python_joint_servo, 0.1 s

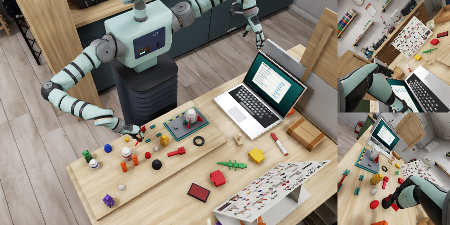R joints 29 84 -26 110 120 -59 -14, 444 -309 165, 8 7 -99, 58 80 10, 0, tips 8 45 100, 15 23 96, 1 52 107. L joints 95 99 -60 112 124 -96 69, 437 338 405, 0 0 -100, -100 0 0, 81, tips 13 10 103, 18 -89 104, 3 -90 105. Torso joints 316. Base. Camera 1097 -550 1254, -51 32 -80, 56 83 -2
right.servo_j([0.505, 1.459, -0.449, 1.922, 2.098, -1.038, -0.244])
right.gripper.move(0.000)
right.move_thumb(0.008, 0.045, 0.100)
right.move_index(0.015, 0.023, 0.096)
right.move_middle(0.001, 0.052, 0.107)
left.servo_j([1.667, 1.720, -1.047, 1.955, 2.162, -1.683, 1.199])
left.gripper.move(0.081)
left.move_thumb(0.013, 0.010, 0.103)
left.move_index(0.018, -0.089, 0.104)
left.move_middle(0.003, -0.090, 0.105)
torso.move(0.316)
base.move(0.000, 0.000, 0.000)

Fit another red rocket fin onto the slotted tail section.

right.servo_j([0.416, 1.573, -0.446, 1.932, 1.902, -0.851, -0.003])
right.move_thumb(0.021, 0.058, 0.093)
right.move_index(0.014, 0.018, 0.092)
right.move_middle(0.005, 0.029, 0.092)
left.servo_j([1.667, 1.718, -1.047, 1.954, 2.161, -1.684, 1.200])
